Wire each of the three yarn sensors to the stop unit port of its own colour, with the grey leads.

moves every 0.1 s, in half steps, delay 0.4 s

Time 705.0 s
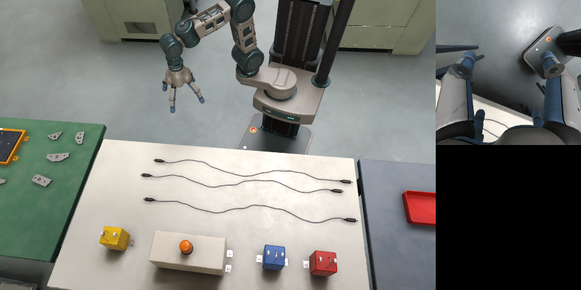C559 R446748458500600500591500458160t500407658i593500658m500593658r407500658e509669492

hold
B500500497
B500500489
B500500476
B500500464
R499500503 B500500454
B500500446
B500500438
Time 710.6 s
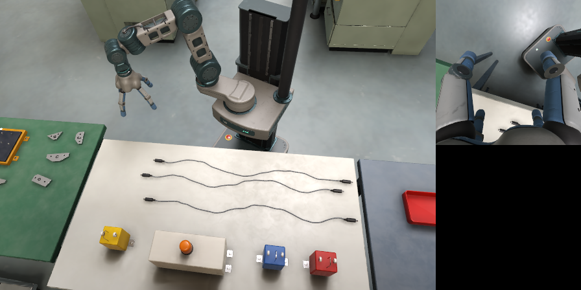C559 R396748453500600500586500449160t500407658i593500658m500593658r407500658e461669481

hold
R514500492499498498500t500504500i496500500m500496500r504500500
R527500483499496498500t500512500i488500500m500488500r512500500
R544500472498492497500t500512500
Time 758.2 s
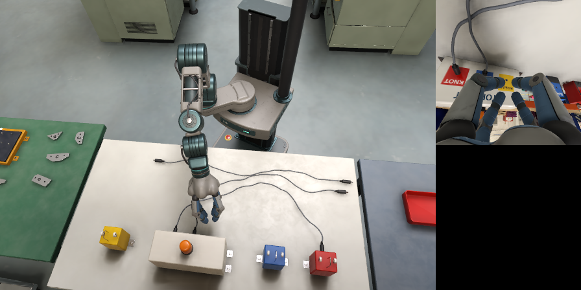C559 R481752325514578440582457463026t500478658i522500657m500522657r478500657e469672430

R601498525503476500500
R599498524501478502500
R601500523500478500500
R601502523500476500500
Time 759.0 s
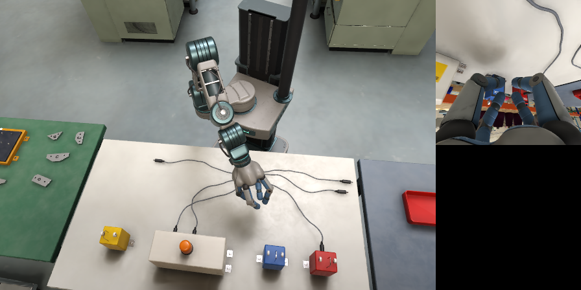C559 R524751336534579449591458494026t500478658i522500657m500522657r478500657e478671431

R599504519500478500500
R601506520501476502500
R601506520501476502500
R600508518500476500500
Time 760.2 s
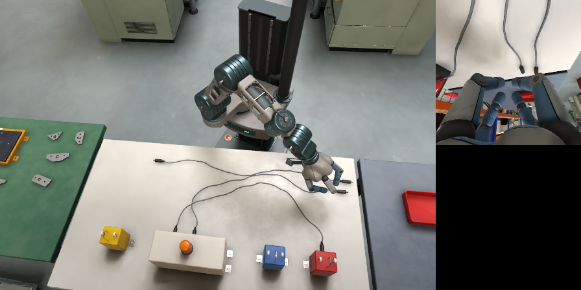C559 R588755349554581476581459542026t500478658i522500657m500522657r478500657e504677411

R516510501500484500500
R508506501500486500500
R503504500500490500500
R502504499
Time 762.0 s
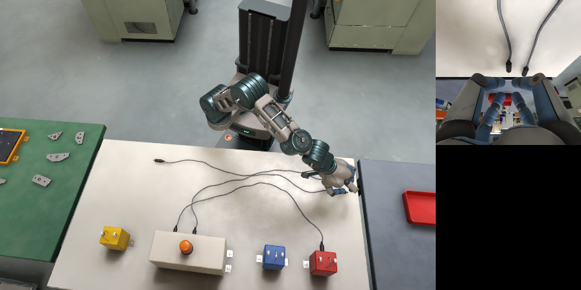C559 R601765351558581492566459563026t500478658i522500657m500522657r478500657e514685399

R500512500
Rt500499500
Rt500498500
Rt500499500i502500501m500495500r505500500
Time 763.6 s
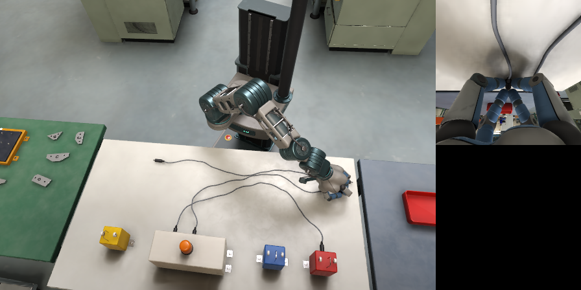C559 R601774351558581492566459563013t500479657i521500656m500512658r489500658e516688398

Rt500529479i457500463m500454452r546500452
Rt500526482i460500467m500455455r545500456
Rt500527481i460500465m500455454r545500454
Ri459500465m500454453
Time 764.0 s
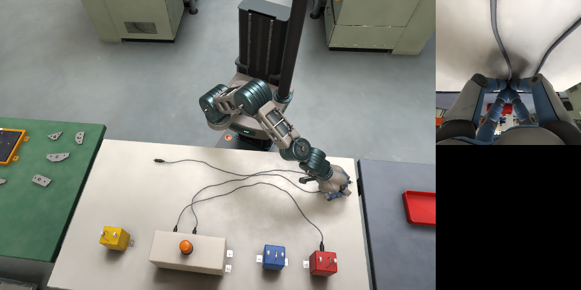C559 R601775351558581492566459563005t500484654i516500654m500508657r492500657e516688398

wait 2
R498490501
R494474499
R488456494502508499500t500525482i461500467m500456456r544500457
R478448491502516499500t500521487i467500475m500461466r538500466
R469448488500524500500t500518489i470500479m500465470r535500470
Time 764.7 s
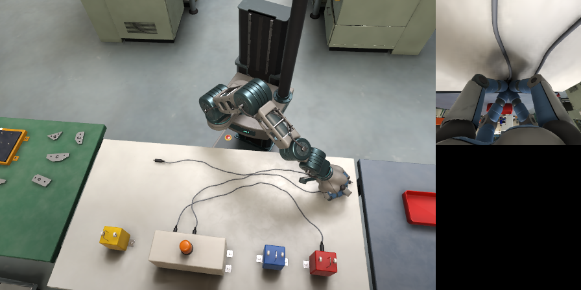C559 R601774351558581492566459563004t500485654i515500654m500508657r492500657e516687398

R462454486500532500500
R455460483500536500500m500464470
R450466480500536500500t500520488i468500477m500462468r537500468
R445470476501536502500t500523485i464500472m500459462r541500462
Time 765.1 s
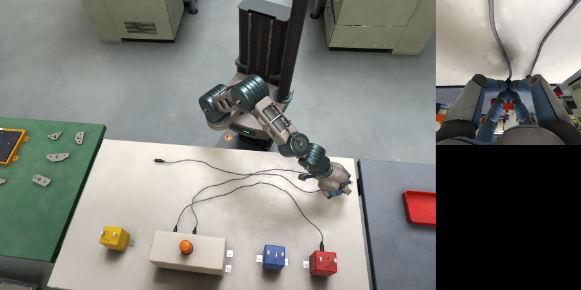C559 R597766350558581488571458557004t500485654i515500654m500508657r492500657e511683402

R443472473501536502500i465500472r541500463
R440474472501536502500i464500472r541500462
R436478470501536502500t500519488i470500478m500464469r536500470
R435482469501536502500t500518489i470500479m500464470r535500471
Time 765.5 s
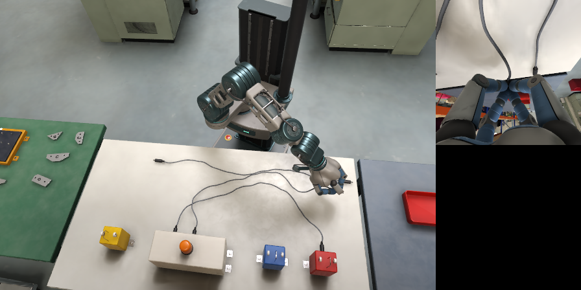C559 R588758346553581474583458537004t500485654i515500654m500508657r492500657e505677410

R434484467500536500500
R432484465500536500500
R431486464501536502500
R433490463501538502500
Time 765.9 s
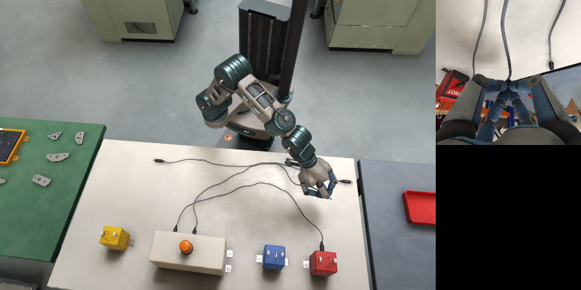C559 R574752339544582462590458514004t500485654i515500654m500508657r492500657e499675414

R436492463498538501500t500520487i468500476m500462467r538500467
R436494463498536501500
R438496463501536502500t500518489i470500479m500464470r535500471
R443500463501536502500e503508490
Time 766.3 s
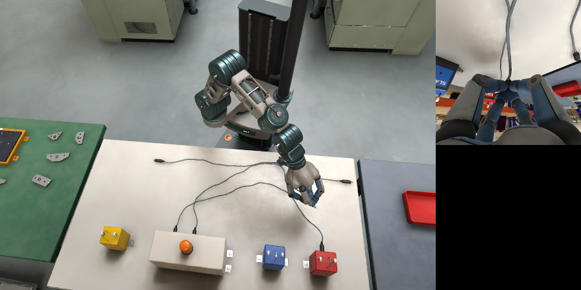C559 R560749331532582453590459490004t500485654i515500654m500508657r492500657e496673416

R448502463501536502500t500520488i468500477m500462468r537500468e508514484
R452502466500536500500i469500477m500463468
R458502466500536500500t500518489i470500479m500464470r536500471
R466504470500532503500t500520487i468500476m500462467r537500467
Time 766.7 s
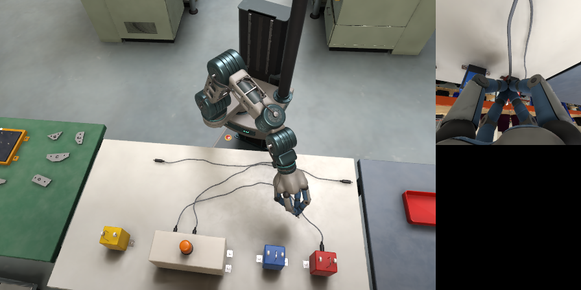C559 R546748323518582446585459466004t500485654i515500654m500508657r492500657e496674415

R474502475500526503500t500518489i470500479m500464470r536500471
R483504480500520500500t500522486i466500474m500460465r539500465
R487504482500518500500t500518489i470500479m500464470r536500471
R491504484500514500500
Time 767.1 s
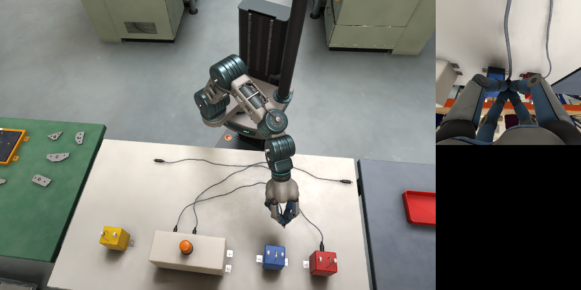C559 R536749316504583444573459445004t500485654i515500654m500508657r492500657e499676411

R494504485498508501500
R495504489498506501500
R497502492
R499500496
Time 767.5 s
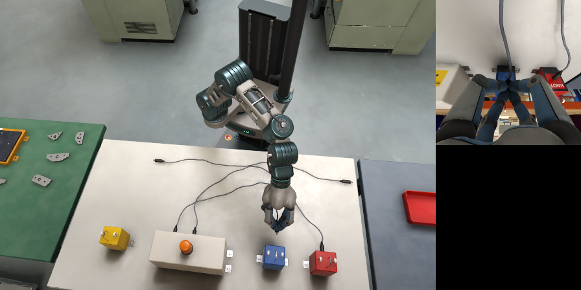C559 R532750312495583444565460435004t500485654i515500654m500508657r492500657e502678407

R500500497
R499500498
hold
hold
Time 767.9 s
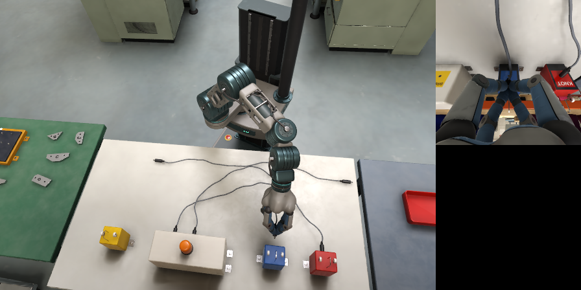C559 R531750309492582444562460433004t500485654i515500654m500508657r492500657e504678406

R500510500
R500520500502500499500
R502532499503498500500
R500540497503496500500
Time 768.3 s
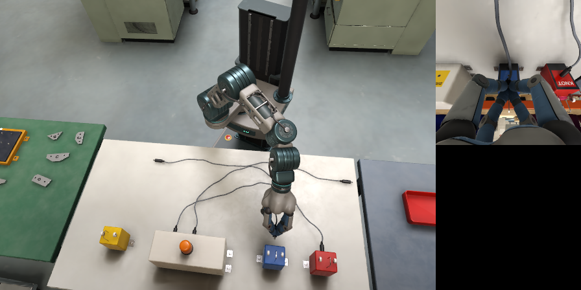C559 R531751309492582444562460433004t500485654i515500654m500508657r492500657e504679406

R501546494
R499542488502498499500
R498528487
R498514487
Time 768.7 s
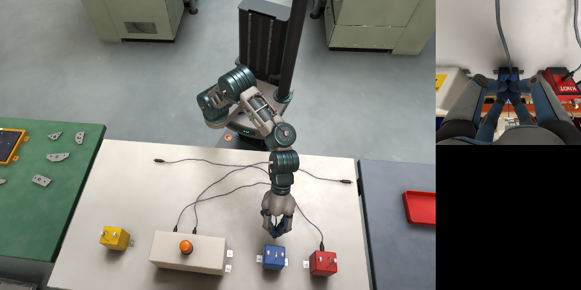C559 R531757309493583445563461433004t500485654i515500654m500508657r492500657e504680404

R499504488
R499500488
R498500491
R499500496
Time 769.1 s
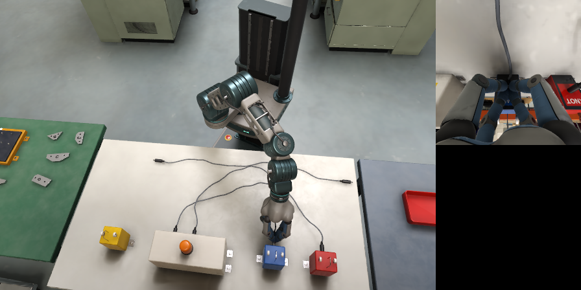C559 R531763306494584445564461433004t500485654i515500654m500508657r492500657e505682401

R499498496
R500498493
R500500493497500500500t500520487i468500476m500462467r537500467
R498500494493500500500t500523485i464500472m500459462r541500462
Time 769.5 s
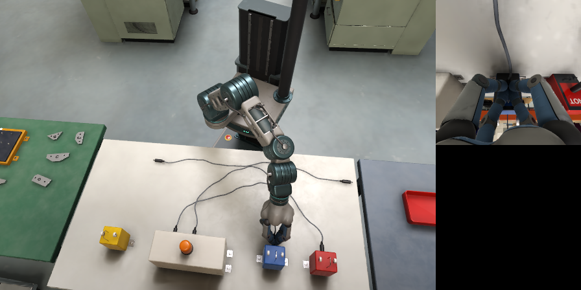C559 R531763305494584445564461434004t500485654i515500654m500508657r492500657e505683399

R498498494491500502500t500526482i461500467m500455456r544500457
R500498493490500503500t500527480i459500464m500454453r546500453
R498498491488500501500
R497498490488500501500
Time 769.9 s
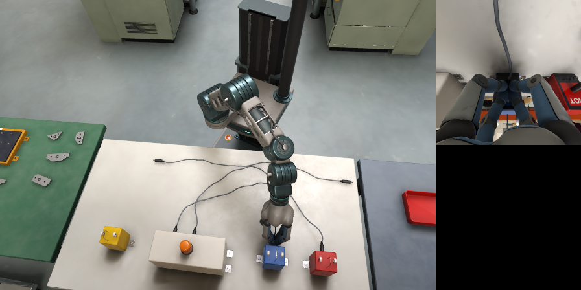C559 R531763304494583444564460434004t500485654i515500654m500508657r492500657e505683399

R495498486
R494496482494500499500
R493496478
R493496480
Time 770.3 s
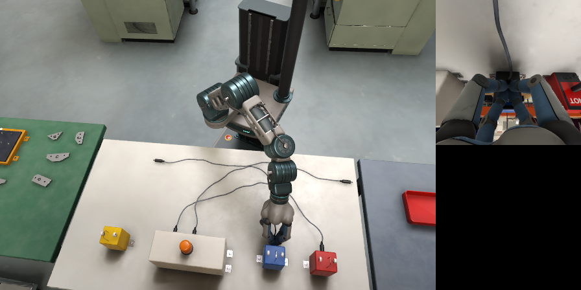C559 R531763304493579439565457437004t500485654i514500654m500508657r492500657e506683401

R494498482
hold
hold
R496498488
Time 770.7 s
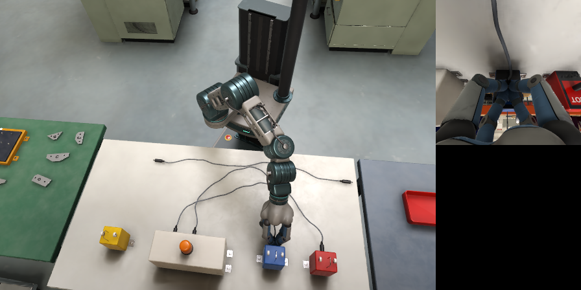C559 R531763303494579439565457437004t500485654i514500654m500508657r492500657e506683400

R497498492
R499498496
R499498498
R500498500
R500498503
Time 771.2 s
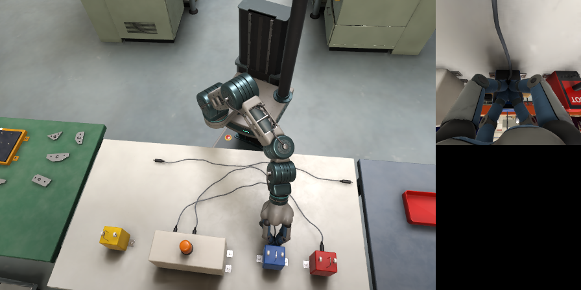C559 R531763303494579439565457437004t500485654i514500654m500508657r492500657e506683400

R501498504
hold
hold
R501496502t500525483i462500468m500458459r542500459
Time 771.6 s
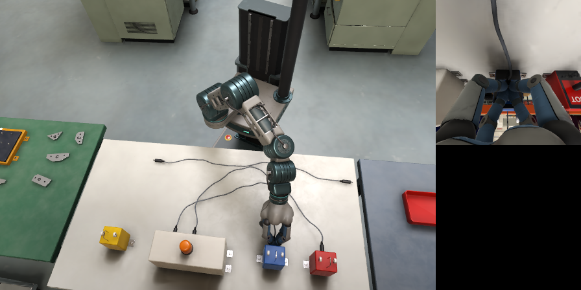C559 R531763303493578438565456438004t500485654i514500654m500508657r492500657e505683401

Rt500513493i478500486m500477480r523500481
R501492502t500498501i499500500m500504497r496500497
R502486506t500493504i508500504m500514501r486500501
R502476513t500492504i509500504r487500502
R500470520
R500474520500492500500t500498501i503500501
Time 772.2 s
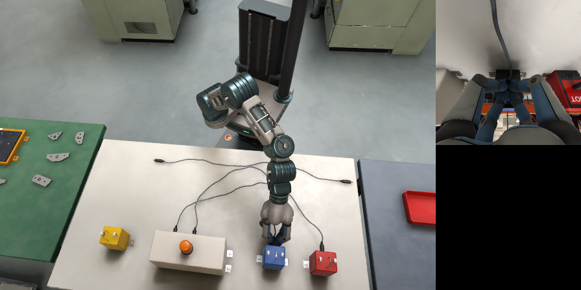C559 R531763303493578438564456438007t500484654i515500654m500510656r491500656e505683401

R505480521501484502500t500500499
R517480530501474502500t500501499r499500500
R530476540501466502500
R544478550501462502500
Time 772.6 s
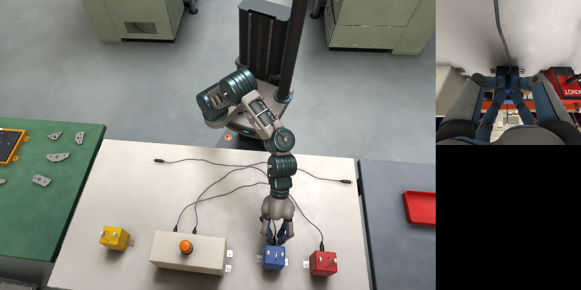C559 R531757306495578437566455439026t500476658i523500658m500522658r478500657e503680405

R557482555503460500500
R571488560503460500500
R575490562502462499500
R581494562502462499500
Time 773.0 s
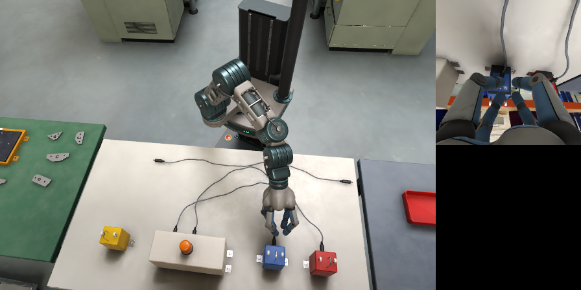C559 R537753314508578438578457455026t500477657i523500658m500522658r478500658e498676412

R587496560503462500500
R589498561501464502500
R591502560501464502500
R591504560503464500500
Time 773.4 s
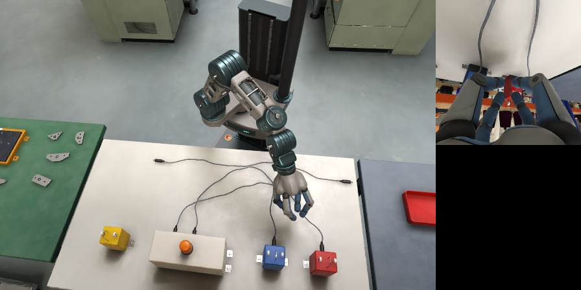C559 R553751327525579443588457479026t500477657i523500658m500522658r477500658e497674417

R590506558503464500500
R590508558502462499500
R589510556502462499500
R585512552503462500500
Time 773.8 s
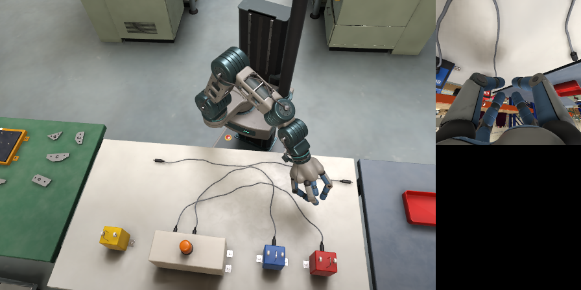C559 R573751340538580452591458502026t500477657i523500658m500522658r477500658e500673418

R579516546501462502500e533520481
R568518539500460500500
R558518535502462499500
R544514522502466499500
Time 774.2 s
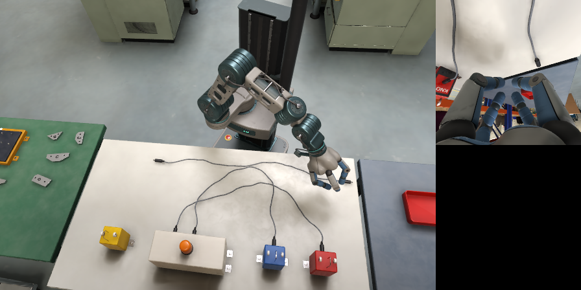C559 R592753352549580465587458526026t500477657i523500658m500522658r477500658e507674416

R529516516500472500500
R516512508500478500500
R509508506502482499500
R504506502502486499500
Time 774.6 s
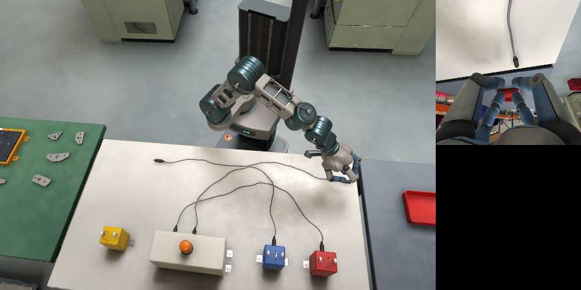C559 R605757360556581480577459548026t500477657i523500658m500522658r477500658e513678411

R501506502500490500500
R500504500500494500500
hold
R502502499500498500500
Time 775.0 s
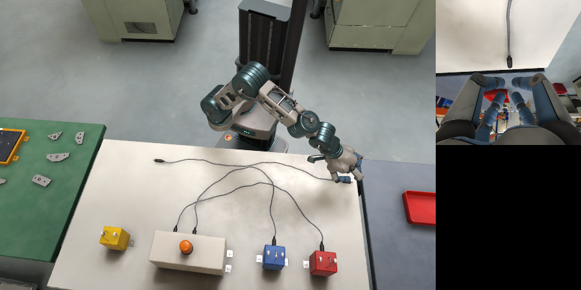C559 R607759361558581488570458558026t500477657i523500658m500522658r477500658e515680407

R500500500
R500500500
hold
hold
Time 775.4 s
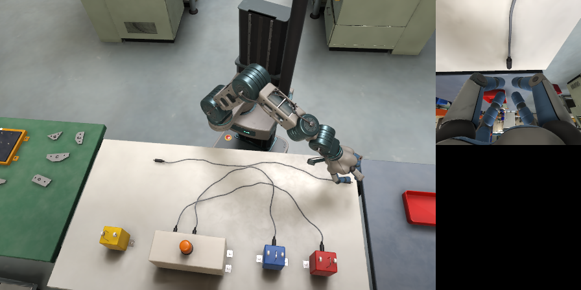C559 R607760361558581490568458560026t500477657i523500658m500522658r477500658e515681407

hold
R500512500
R501528502
R501546502
R500554503500498500500
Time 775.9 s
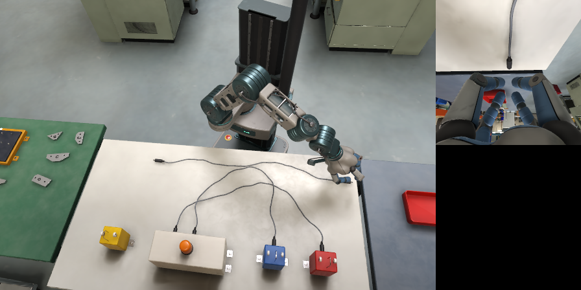C559 R607760361558581490568458561026t500477657i523500658m500522658r477500658e515681406

R498552501
R498540501
R500526500
R500516500
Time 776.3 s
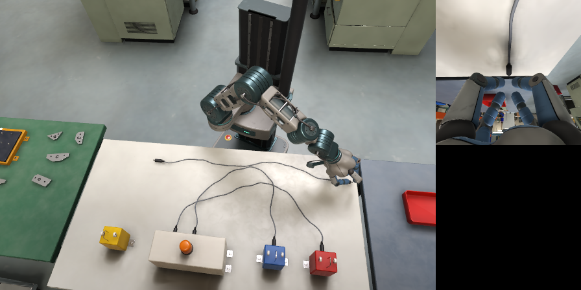C559 R608768362558581491568458561026t500477657i523500658m500522658r477500658e517683405

hold
R498506501
Rt500503501m500494500r505500500
hold
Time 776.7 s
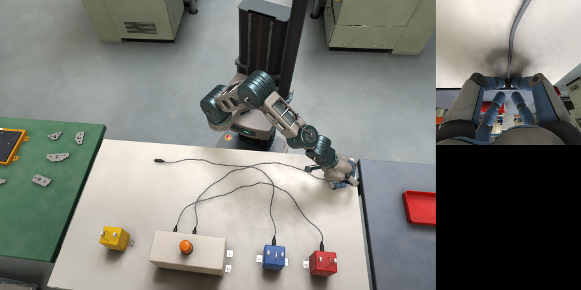C559 R608774362559581491567458561025t500478657i521500657m500522658r477500658e519685403

Rt500498501i501500501m500494500r505500500
Rm500494500r505500500
Rm500494500r505500500
Rm500494500r505500500
